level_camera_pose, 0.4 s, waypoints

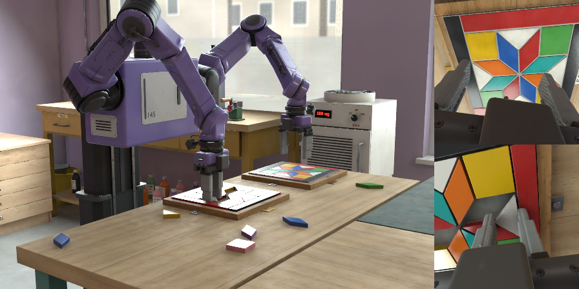R -17 410 1550, 0 100 0, -61 0 -79, 31. L 249 354 1862, 0 100 0, -60 0 80, 94. Base. Camera 445, 0 17 99, 100 1 0
R496603637500600500439500421031 L562588715500600500440500580094 B500500500

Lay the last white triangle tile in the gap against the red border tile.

R496602637500600500439500421046
